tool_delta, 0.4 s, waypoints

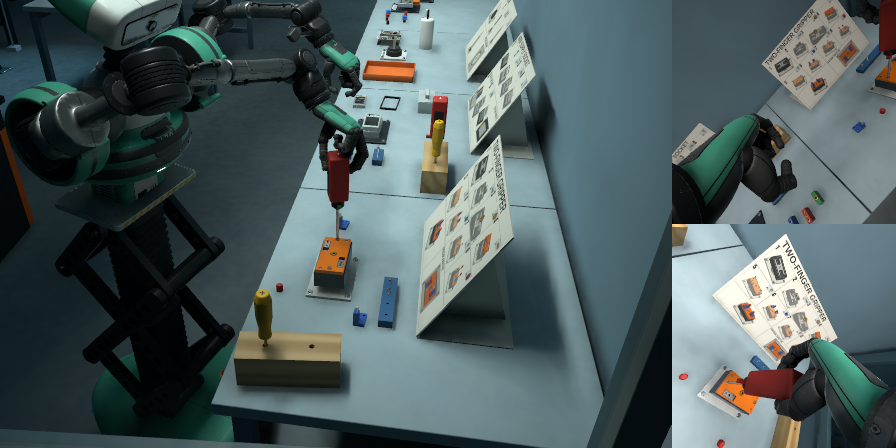R 12 623 1160, -9 95 -31, 99 4 -14, 37, tips 5 17 124, 23 67 124, 8 71 124, -10 43 56, -21 37 54. L 18 606 1501, 1 100 0, -90 1 43, 9, tips 18 -30 106, 18 -64 108, 6 -43 74, -10 -40 66, -21 -39 60. Base. Camera 883, 0 55 83, 100 0 0

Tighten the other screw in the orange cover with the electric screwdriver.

R498499498502499502485t511519498i499496499m498491498r500500500l501500500 L500499500i500501500m500500499r500500500l501500499 B500500500
